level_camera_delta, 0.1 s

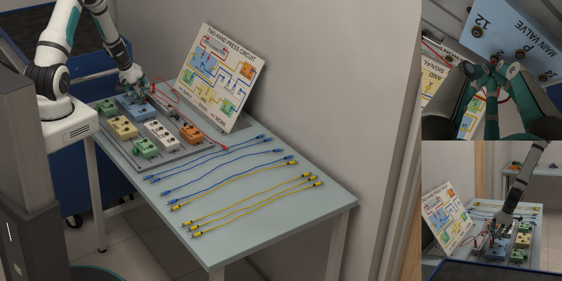R -279 1250 2227, 34 93 17, -23 -10 97, 8, tips 0 -12 147, 10 -3 147, 8 10 148, -6 9 147, -10 -4 147. Base. Camera 1346, 0 55 83, 100 0 0

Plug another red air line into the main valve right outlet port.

R500496500500500501492t500502499i499500500m499498498r501485493l508510494 B500500500
